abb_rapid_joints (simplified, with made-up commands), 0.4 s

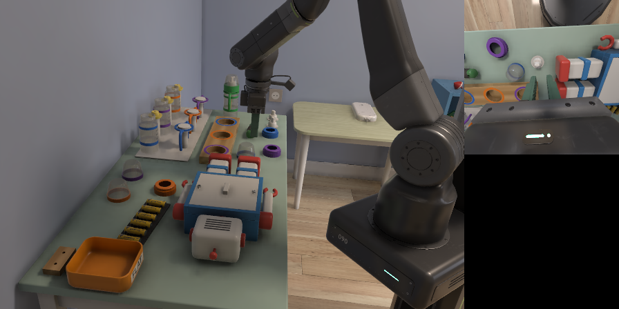R joints 73 38 92 0 50 -36, 139 -469 134, 0 0 -100, 59 81 0, 20. Torso joints 430. Base. Camera 776 386 585, -49 -75 -45, -85 53 4
MoveAbsJ [72.6,38.2,92.0,0.1,49.6,-36.3], v10, fine, tool0;
g_MoveTo 20.5;
Set_torso [429.7];
Set_base [0.0,0.0,0.0];

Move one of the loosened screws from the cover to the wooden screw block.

MoveAbsJ [61.7,32.2,102.8,0.3,45.2,-59.9], v300, fine, tool0;
Set_base [-0.2,-0.1,0.0];
